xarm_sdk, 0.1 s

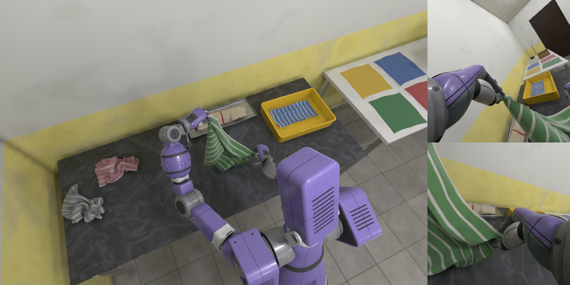R 490 -112 154, 36 16 -92, 80 -55 22, 0, tips 14 39 125, 20 51 126, 4 51 126, -12 47 121. L 621 100 423, 23 -54 -81, -33 74 -59, 0, tips 14 -48 123, 22 -53 126, 4 -46 125, -12 -47 121. Base. Camera 47 314 1308, 45 -19 -87, -39 -92 0
right.set_servo_cartesian([490.3, -111.9, 153.7, 166.7, -19.3, 59.8])
right.set_gripper_position(0)
right.move_thumb(14.2, 38.9, 125.3)
right.move_index(20.4, 51.4, 125.8)
right.move_middle(4.0, 51.0, 125.7)
right.move_ring(-12.2, 47.2, 121.1)
left.set_servo_cartesian([621.4, 100.4, 423.2, -143.9, -0.4, -156.1])
left.set_gripper_position(0)
left.move_thumb(14.3, -47.8, 123.0)
left.move_index(21.7, -53.0, 126.3)
left.move_middle(4.3, -45.6, 125.1)
left.move_ring(-12.4, -47.2, 121.2)
base.move(0.0, 0.0, 0.0)

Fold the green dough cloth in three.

right.set_servo_cartesian([497.3, -114.2, 178.6, 164.3, -15.9, 61.0])
right.set_gripper_position(5)
right.move_thumb(17.7, 64.0, 114.7)
right.move_index(19.2, 35.5, 119.0)
right.move_middle(4.6, 44.2, 122.4)
left.set_servo_cartesian([641.1, 121.2, 409.0, -145.0, -0.3, -150.6])
left.move_thumb(19.8, -80.5, 103.0)
left.move_index(18.9, -28.7, 114.2)
left.move_middle(5.2, -35.4, 119.0)
left.move_ring(-12.4, -48.1, 121.1)
base.move(-0.1, 0.0, 0.0)
